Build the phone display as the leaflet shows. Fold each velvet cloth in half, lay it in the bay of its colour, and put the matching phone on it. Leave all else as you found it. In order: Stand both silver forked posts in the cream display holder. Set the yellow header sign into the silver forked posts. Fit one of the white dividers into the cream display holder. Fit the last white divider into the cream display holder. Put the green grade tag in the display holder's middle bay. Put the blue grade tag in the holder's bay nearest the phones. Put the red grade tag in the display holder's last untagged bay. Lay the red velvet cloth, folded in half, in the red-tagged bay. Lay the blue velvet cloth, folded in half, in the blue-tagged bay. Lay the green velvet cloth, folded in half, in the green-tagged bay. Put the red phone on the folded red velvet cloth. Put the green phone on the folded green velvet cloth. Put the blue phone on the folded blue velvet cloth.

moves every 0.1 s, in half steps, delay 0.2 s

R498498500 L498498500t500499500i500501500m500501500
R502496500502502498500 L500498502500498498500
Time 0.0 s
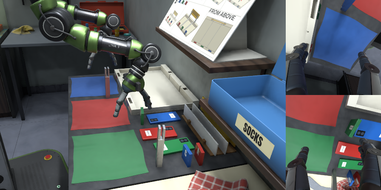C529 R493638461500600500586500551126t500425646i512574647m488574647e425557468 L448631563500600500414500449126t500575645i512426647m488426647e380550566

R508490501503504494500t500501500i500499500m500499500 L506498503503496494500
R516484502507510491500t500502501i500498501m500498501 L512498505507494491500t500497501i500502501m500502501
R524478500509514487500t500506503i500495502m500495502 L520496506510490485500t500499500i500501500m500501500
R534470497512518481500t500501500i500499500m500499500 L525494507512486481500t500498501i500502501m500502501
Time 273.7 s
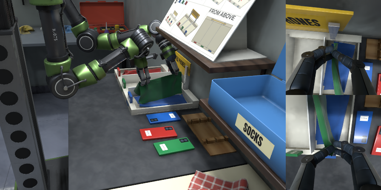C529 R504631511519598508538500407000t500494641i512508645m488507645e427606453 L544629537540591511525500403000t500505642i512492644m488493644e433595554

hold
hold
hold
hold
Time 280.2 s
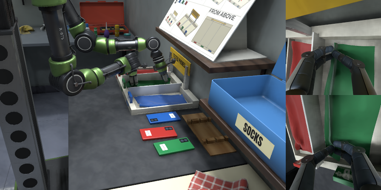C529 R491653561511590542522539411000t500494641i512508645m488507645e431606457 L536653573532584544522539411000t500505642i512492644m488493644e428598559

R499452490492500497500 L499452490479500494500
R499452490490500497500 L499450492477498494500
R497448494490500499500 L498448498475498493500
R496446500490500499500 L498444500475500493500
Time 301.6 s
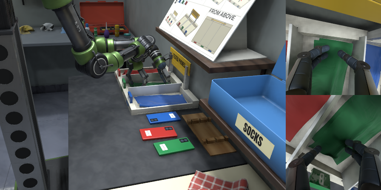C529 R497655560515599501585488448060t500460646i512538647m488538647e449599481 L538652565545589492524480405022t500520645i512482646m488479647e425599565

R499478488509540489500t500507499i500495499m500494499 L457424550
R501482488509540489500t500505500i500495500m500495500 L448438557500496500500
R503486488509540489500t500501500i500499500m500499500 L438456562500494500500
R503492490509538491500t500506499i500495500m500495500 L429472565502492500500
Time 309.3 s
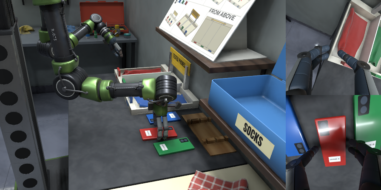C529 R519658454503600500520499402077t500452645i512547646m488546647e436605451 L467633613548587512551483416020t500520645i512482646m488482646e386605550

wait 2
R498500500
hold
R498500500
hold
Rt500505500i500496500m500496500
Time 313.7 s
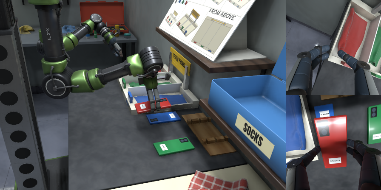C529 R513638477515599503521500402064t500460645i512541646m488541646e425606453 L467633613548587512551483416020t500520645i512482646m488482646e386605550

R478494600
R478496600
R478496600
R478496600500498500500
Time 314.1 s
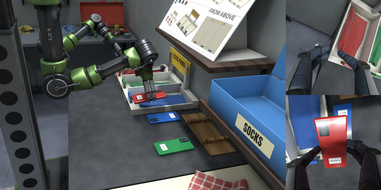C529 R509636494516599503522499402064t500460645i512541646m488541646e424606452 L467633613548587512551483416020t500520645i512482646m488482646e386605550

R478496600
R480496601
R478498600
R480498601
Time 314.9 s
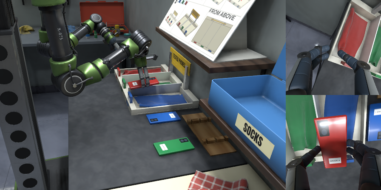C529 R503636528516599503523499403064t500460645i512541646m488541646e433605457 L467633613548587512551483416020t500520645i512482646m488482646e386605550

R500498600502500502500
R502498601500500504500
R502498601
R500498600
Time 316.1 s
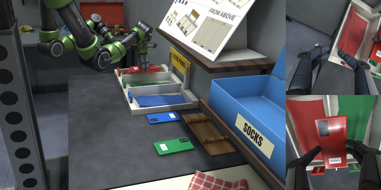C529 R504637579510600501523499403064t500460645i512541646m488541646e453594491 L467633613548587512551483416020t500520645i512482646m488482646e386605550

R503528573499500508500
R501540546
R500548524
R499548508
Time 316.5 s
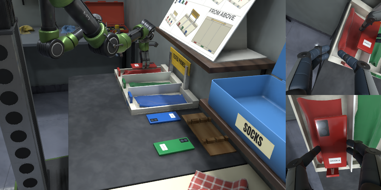C529 R504640595504600499523498403064t500460645i512541646m488541646e460583505 L467633613548587512551483416020t500520645i512482646m488482646e386605550

R498544502
R500534498500500500500
R500524498
R500514498
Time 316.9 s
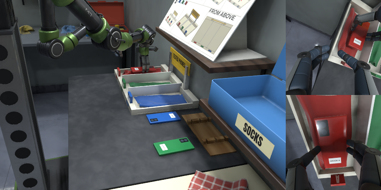C529 R505649598503600499523498403064t500460645i512541646m488541646e462579509 L467633613548587512551483416020t500520645i512482646m488482646e386605550

hold
hold
hold
hold
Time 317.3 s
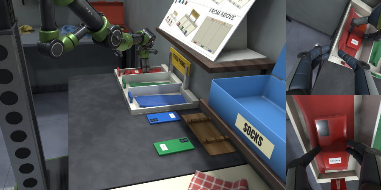C529 R505652598503600499523498403064t500460645i512541646m488541646e463577510 L467633613548587512551483416020t500520645i512482646m488482646e386605550

R498504498
R496510498
R496514498
R496514498
R498514498
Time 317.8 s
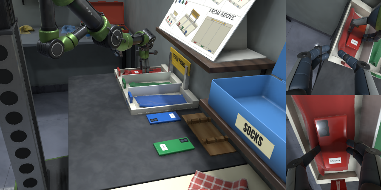C529 R505653598503600499523498403064t500460645i512541646m488541646e463577510 L467633613548587512551483416020t500520645i512482646m488482646e386605550

R498510498
R498508498
hold
hold
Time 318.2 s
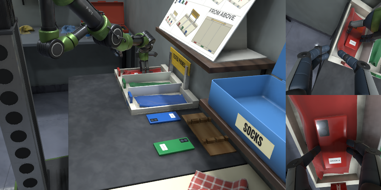C529 R504656598503600499523498403064t500460645i512541646m488541646e463576511 L467633613548587512551483416020t500520645i512482646m488482646e386605550

hold
hold
R498500496
R498504496
Rt500517498i500486499m500486499
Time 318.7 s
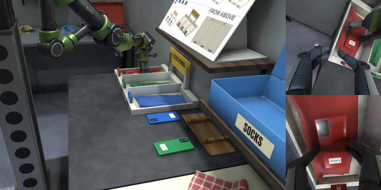C529 R504657598503600499523498403064t500460645i512541646m488541646e463576511 L467633613548587512551483416020t500520645i512482646m488482646e386605550

Rt500504500i500497500m500497500
Rt500495500i500504500m500504500
Rt500494500i500505500m500505500
Rt500494500i500506500m500505500
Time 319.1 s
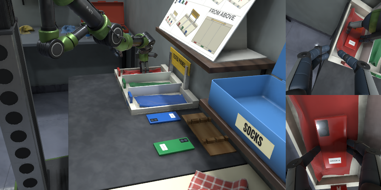C529 R504657598503600499523498403066t500458645i512541646m488541647e463576511 L467633613548587512551483416020t500520645i512482646m488482646e386605550

Ri500503500m500503500
Rm500501500
Rt500498501
hold
hold
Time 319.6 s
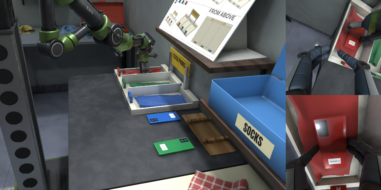C529 R504658598503600499523498403076t500453645i512546646m488546647e463576511 L467633613548587512551483416020t500520645i512482646m488482646e386605550

Rt500499500
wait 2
R500494498 L498492498
R500480498e504476504 L498480498e502482502
R498462498e504458504 L498462498e502464502
R498448498t500501500e504444504 L500448498e500448502
R498448498e502442502 L498448496e500446502
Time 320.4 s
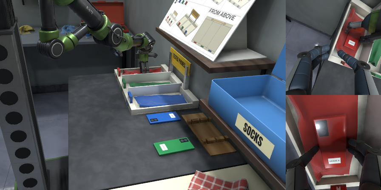C529 R504657598502600499523498403077t500452646i512546646m488546647e463575511 L467632613548587512551483416020t500520645i512482646m488482646e386605550

R498458498e502454502 L498458496e500458502
R498474498e502472502 Le500476502
hold
hold
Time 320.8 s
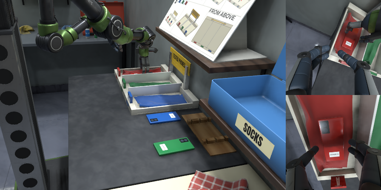C529 R504649598503600499523498403076t500453646i512546646m488546647e463567512 L467624613548587512551483416020t500520645i512482646m488482646e386597550

hold
R496484496502500498500
R495472493t500499500i500501500m500501500
R491454485503500494500
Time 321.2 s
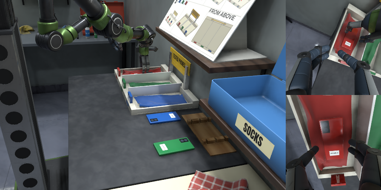C529 R504648598503600499523498403076t500453646i512546646m488546647e463566512 L467623613548587512551483416020t500520645i512482646m488482646e386595550

R491444473503500492500
R492452443503500490500
R492466415503500490500
R495482393503500492500
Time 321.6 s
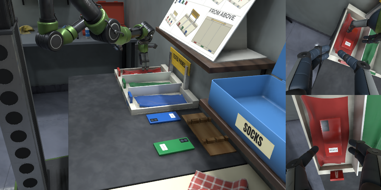C529 R503642597505600500523499403077t500452646i512547646m488547647e460572506 L467623613548587512551483416020t500520645i512482646m488482646e386595550

R498492383503500492500
R498496381503500492500
R498498379501500492500
R496498381501500492500
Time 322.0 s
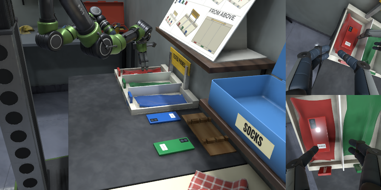C529 R503638582510599503523500403078t500452646i512547646m488547647e453584491 L467623613548587512551483416020t500520645i512482646m488482646e386595550

R498500381501500492500
R502500382501500494500
R504500382500500496500
R508500382498500496500
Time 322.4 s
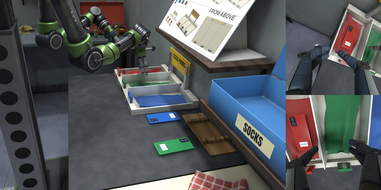C529 R502637562515599504523500403078t500452646i512547646m488547647e445591475 L467623613548587512551483416020t500520645i512482646m488482646e386595550

R510500382
R509500384
R509500384500500498500
R509500384
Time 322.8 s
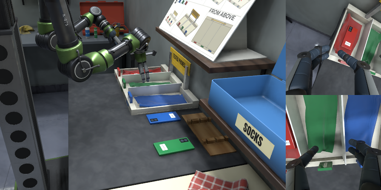C529 R503638543517598504524500403078t500452646i512547646m488547647e437595463 L467623613548587512551483416020t500520645i512482646m488482646e386595550

R510500382500500496500
R510502382
R511502385
R517504385498500498500
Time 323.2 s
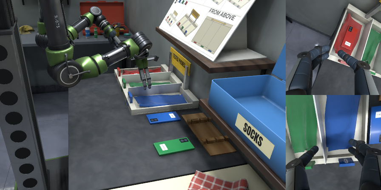C529 R505638523519598505524500403078t500452646i512547646m488547647e429596454 L467623613548587512551483416020t500520645i512482646m488482646e386595550

R521506388
R525510388498500498500
R527512388
R529512388
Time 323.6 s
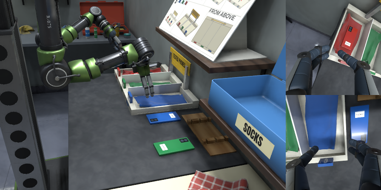C529 R508638504520598505524500403078t500452646i512547646m488547647e422596451 L467623613548587512551483416020t500520645i512482646m488482646e386595550

R529512388
R529512388498500498500
R529512388
R529512388498498498500
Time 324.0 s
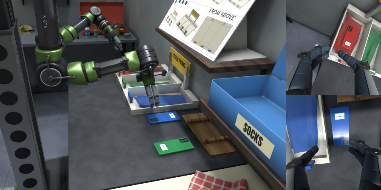C529 R513640486520598505524500403078t500452646i512547646m488547647e421596452 L467623613548587512551483416020t500520645i512482646m488482646e386595550

R529512388
R531514389498498500500
R535516391498498504500
R543518394495498506500
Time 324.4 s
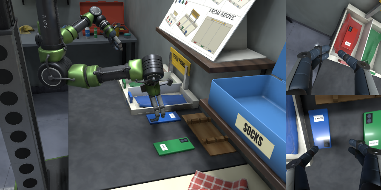C529 R518643467521598505525500403078t500452646i512547646m488547647e424596453 L467623613548587512551483416020t500520645i512482646m488482646e386595550

R546522398495496508500
R548522406495496510500
R542522418495496510500
R537524433495498512500
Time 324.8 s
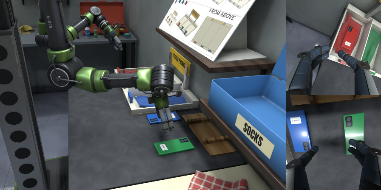C529 R524646449519598505526500404078t500452646i512547646m488547647e435595451 L467623613548587512551483416020t500520645i512482646m488482646e386595550

R529526451495498512500
R521526466495498512500
R514522477495498508500
R507514487495500506500
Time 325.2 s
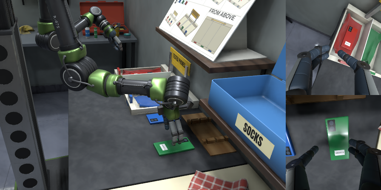C529 R531650437512599503528499404078t500452646i512547646m488547647e447593446 L467623613548587512551483416020t500520645i512482646m488482646e386595550

R503506494
hold
hold
hold
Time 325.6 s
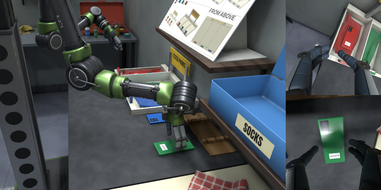C529 R533654434508600501529498404078t500452646i512547646m488547647e452592444 L467623613548587512551483416020t500520645i512482646m488482646e386595550

hold
hold
R498500502
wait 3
R500504502500500502500
R502512502500500504500
R504516502499500506500
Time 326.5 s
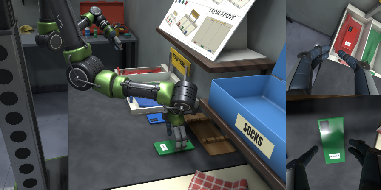C529 R533654434508600500529498404078t500452646i512547646m488547647e452592444 L467623613548587512551483416020t500520645i512482646m488482646e386595550

R502518500497500506500
R500518500497500506500
R500516500
R498512500
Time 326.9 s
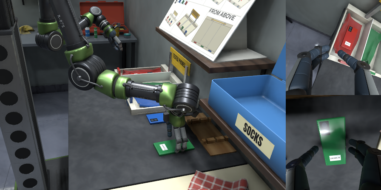C529 R533656435505600500529499404078t500452646i512547646m488547647e454592444 L467623613548587512551483416020t500520645i512482646m488482646e386595550

R498508500
R498506500
hold
hold
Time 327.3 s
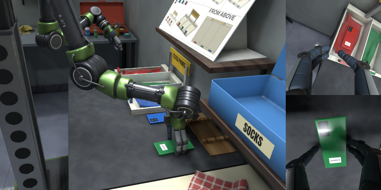C529 R534659435504600499529498404078t500452646i512547646m488547647e455591444 L467623613548587512551483416020t500520645i512482646m488482646e386595550

hold
Rt500504500i500495500m500496500
Rm500495500
Rt500504500i500495500m500495500
Rt500505500i500495500m500495500
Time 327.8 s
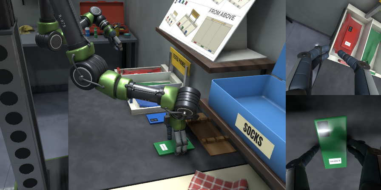C529 R534659435504600499529498404076t500453646i512546646m488546647e455591444 L467623613548587512551483416020t500520645i512482646m488482646e386595550

Rt500505500i500495500m500499500
Rt500500499i500500501
Rt500508499i500494500m500493500
Rt500517497i500486498m500486498
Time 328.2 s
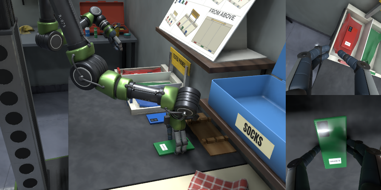C529 R534659434504600499529498404068t500457645i512542647m488543647e455591444 L467623613548587512551483416020t500520645i512482646m488482646e386595550

Rt500524495i500480497m500480497
hold
Rt500524495i500479497m500480497
Rm500479497
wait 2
R498494500
R498490500
R498486502
R498480502502500498500
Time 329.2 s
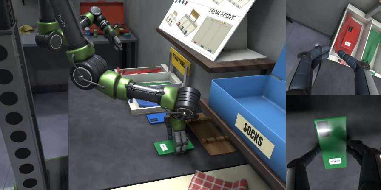C529 R534659435504600499529498404064t500460645i512541647m488541646e455591444 L467623613548587512551483416020t500520645i512482646m488482646e386595550

R495476506502500496500
R493472505503500494500
R491474507503500494500
R493476509503500494500
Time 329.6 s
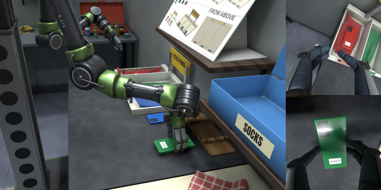C529 R533656435505600500529499404064t500460645i512541647m488541646e454591444 L467623613548587512551483416020t500520645i512482646m488482646e386595550

hold
hold
R498494502
hold
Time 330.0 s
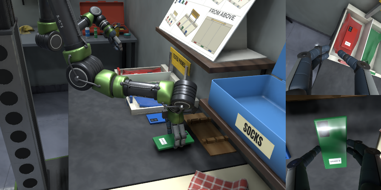C529 R533653436508600501529499404064t500460645i512541647m488541646e451592445 L467623613548587512551483416020t500520645i512482646m488482646e386595550

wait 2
R491492507500500496500
R484484515503502494500
R475476528503502490500
R466468537503502488500
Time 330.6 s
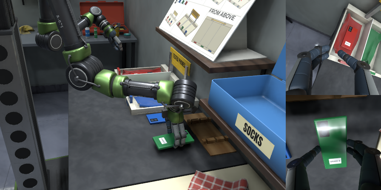C529 R532653437508600501529499404064t500460645i512541647m488541646e451593445 L467623613548587512551483416020t500520645i512482646m488482646e386595550

R460464554503502488500
R455462568503504490500
R456464582
R457466588502504496500
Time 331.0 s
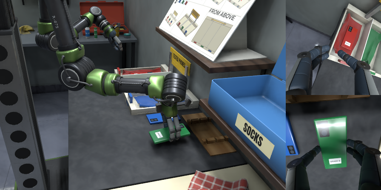C529 R528648442514599503527499404064t500460645i512541647m488541646e442595448 L467623613548587512551483416020t500520645i512482646m488482646e386595550

R459468590
R461470591502502498500
R461470591502502498500
R461472591
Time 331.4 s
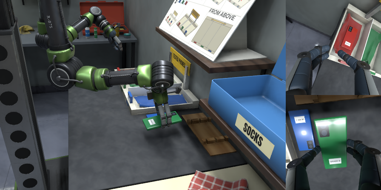C529 R521643457517599503525499403064t500460645i512541647m488541646e432596452 L467623613548587512551483416020t500520645i512482646m488482646e386595550

R463474593502502498500
R465478593502502498500
R468484595
R472490598
